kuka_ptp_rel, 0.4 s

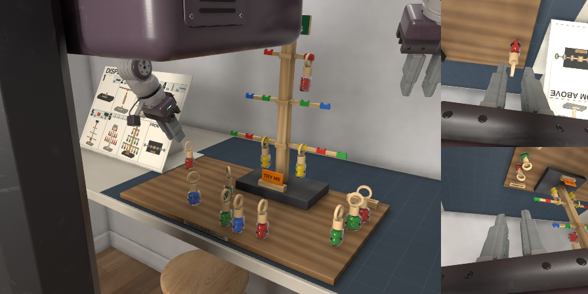R joints 38 21 38 119 -74 -29 8, 357 -284 327, 43 26 -86, -49 87 2, 21. L joints 28 58 48 82 -27 -37 -7, 413 309 126, 50 -5 -87, 8 100 -1, 23. Torso joints 981. Base. Camera -295 -415 432, 74 59 -32, 62 -78 -1

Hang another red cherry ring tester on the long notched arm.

R: PTP_REL {A1 -0.09, A2 -0.01, A3 -0.01, A4 -0.01, A5 0.05, A6 0.03, A7 0.04}
L: PTP_REL {A1 -1.15, A2 5.39, A3 -2.01, A4 -5.16, A5 -0.16, A6 1.82, A7 1.00}
